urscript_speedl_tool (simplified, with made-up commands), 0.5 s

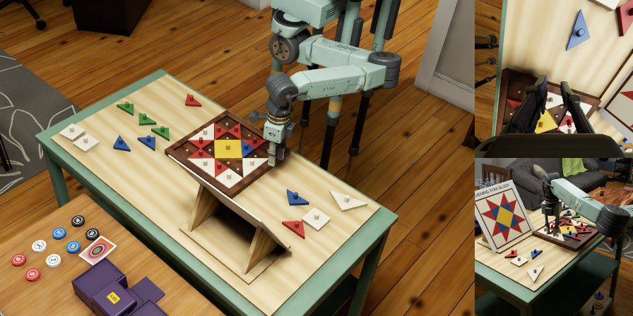R 141 1114 1178, 0 100 1, -40 1 -92, 24. Base. Camera 2038, 2 69 72, 100 -3 0

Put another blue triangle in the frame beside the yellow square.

speedl(in_tool([0.160, 0.092, 0.022, 0.00, 0.00, 0.04]), a=5)
rq_move(203)
set_base([0.000, 0.000, 0.000])
